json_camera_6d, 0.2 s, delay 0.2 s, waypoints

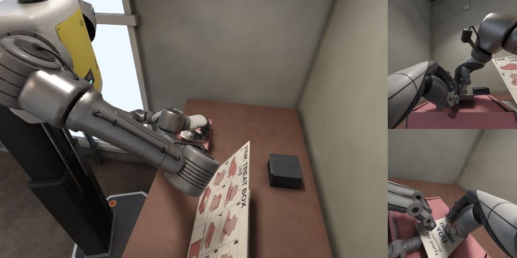R 27 13 1022, 14 54 83, 87 -46 15, 12, tips 16 36 134, 25 64 136, 7 65 135, -11 65 131. L -57 -10 1024, 79 61 -5, -57 76 31, 16, tips 16 -35 134, 25 -67 135, 7 -67 135, -11 -67 131. Base. Camera 1551, -1 -76 -65
{"right": {"position": [0.027, 0.013, 1.022], "rotation": [-0.467, -0.702, 0.538, 0.873, -0.465, 0.151], "gripper": 0.012, "thumb": [0.016, 0.036, 0.134], "index": [0.025, 0.064, 0.136], "middle": [0.007, 0.065, 0.135], "ring": [-0.011, 0.065, 0.131]}, "left": {"position": [-0.057, -0.010, 1.024], "rotation": [-0.227, 0.216, -0.950, -0.568, 0.762, 0.310], "gripper": 0.016, "thumb": [0.016, -0.035, 0.134], "index": [0.025, -0.067, 0.135], "middle": [0.007, -0.067, 0.135], "ring": [-0.011, -0.067, 0.131]}, "base": [0.000, 0.000, 0.000]}

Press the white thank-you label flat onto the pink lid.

{"right": {"position": [0.029, 0.022, 1.027], "rotation": [-0.465, -0.700, 0.542, 0.873, -0.464, 0.150], "gripper": 0.029, "thumb": [0.013, 0.020, 0.136], "index": [0.025, 0.064, 0.136], "middle": [0.007, 0.065, 0.135], "ring": [-0.011, 0.065, 0.131]}, "left": {"position": [-0.059, -0.010, 1.025], "rotation": [-0.227, 0.216, -0.950, -0.569, 0.762, 0.309], "gripper": 0.017, "thumb": [0.016, -0.035, 0.134], "index": [0.024, -0.067, 0.135], "middle": [0.007, -0.067, 0.135], "ring": [-0.011, -0.067, 0.131]}, "base": [0.000, 0.000, 0.000]}
